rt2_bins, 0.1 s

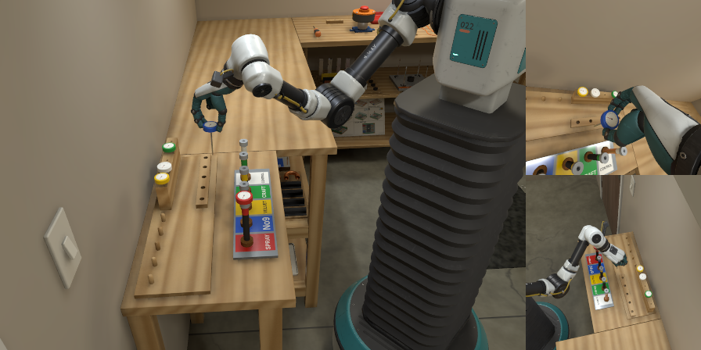R 514 -431 258, 4 -4 -100, 25 -97 5, 34, tips 15 22 125, 24 70 125, 6 70 125, -10 41 60, -22 40 54. Base. Camera 1108 364 784, -57 -59 -57, -70 71 -3

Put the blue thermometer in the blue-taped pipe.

0 130 147 130 128 128 128 204 128 128 128 128 128 128 128 128 128 128 128 128 128 128 128 128 128 128
